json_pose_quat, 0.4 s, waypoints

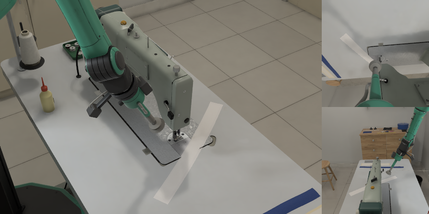R 520 60 120, 32 33 -88, -71 71 1, 40. Camera 704 -716 864, -17 74 -65, 98 22 0
{"arm": {"position": [0.520, 0.060, 0.120], "rotation": [0.220, -0.371, 0.897, 0.095], "gripper": 0.040}}

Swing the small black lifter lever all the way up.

{"arm": {"position": [0.463, 0.018, 0.154], "rotation": [0.221, -0.371, 0.897, 0.095]}}
